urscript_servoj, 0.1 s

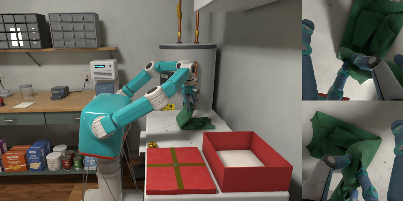R joints 127 37 -75 62 109 -101 -102, 548 -69 155, 14 5 -99, -92 37 -11, 0, tips 0 -7 122, 76 0 122, 0 7 125, -75 0 122. L joints 141 37 -103 63 -50 89 28, 545 67 159, 16 -4 -99, 92 -37 16, 0, tips 0 5 122, 75 0 122, 0 -7 125, -75 0 122. Torso joints 215. Base. Camera 362 -1201 529, -4 96 -29, 100 4 -2
servoj([2.2120, 0.6430, -1.3053, 1.0806, 1.8996, -1.7698, -1.7838]) # right
rq_move(255) # right
set_thumb([0.000, -0.007, 0.122]) # right
set_index([0.076, 0.000, 0.122]) # right
set_middle([0.000, 0.007, 0.125]) # right
set_ring([-0.075, 0.000, 0.122]) # right
servoj([2.4595, 0.6449, -1.7915, 1.0930, -0.8774, 1.5549, 0.4868]) # left
rq_move(255) # left
set_thumb([0.000, 0.005, 0.122]) # left
set_index([0.075, 0.000, 0.122]) # left
set_middle([0.000, -0.007, 0.125]) # left
set_ring([-0.075, 0.000, 0.122]) # left
set_torso([0.215])
set_base([0.000, 0.000, 0.0000])

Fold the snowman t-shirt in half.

servoj([2.1819, 0.6204, -1.3283, 1.0388, 1.8622, -1.7158, -1.8187]) # right
set_thumb([0.000, 0.027, 0.089]) # right
set_middle([0.000, -0.038, 0.064]) # right
servoj([2.4140, 0.6241, -1.7998, 1.0564, -0.9094, 1.5061, 0.4587]) # left
set_thumb([0.000, -0.029, 0.088]) # left
set_index([0.075, 0.000, 0.121]) # left
set_middle([0.000, 0.038, 0.064]) # left
set_base([0.000, 0.000, 0.0002])
